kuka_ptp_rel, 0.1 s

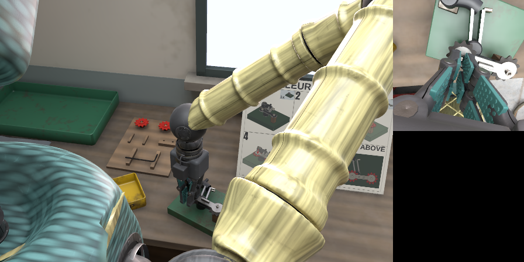R joints 122 30 38 128 -85 -47 -74, 555 -117 96, -1 0 -100, -41 -91 0, 6. Torso joints 664. Camera -182 -251 897, 77 12 -62, 15 -99 -1

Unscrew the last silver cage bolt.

PTP_REL {A1 -0.09, A2 0.24, A3 0.20, A4 0.28, A5 -0.74, A6 -0.52, A7 -8.47}
GRIP(0.0)
